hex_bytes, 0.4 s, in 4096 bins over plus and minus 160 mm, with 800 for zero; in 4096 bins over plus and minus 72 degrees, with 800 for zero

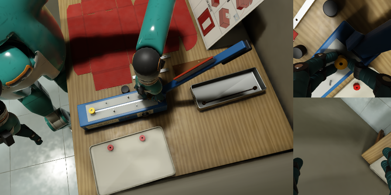R -360 544 50, -23 88 -42, 52 48 71, 126, tips 0 -75 146, 12 74 147, -12 74 147. L -22 731 276, 1 100 -1, 81 -1 -59, 15, tips 0 17 146, 12 -15 147, -12 -15 147. Base. Camera 829, -4 94 34, 100 5 0

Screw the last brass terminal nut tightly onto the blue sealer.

8008008008008008000008008008008008008008008008007E47F68027FB7F9CD9FFF8007997C480085F7CA80084B7DC800800800
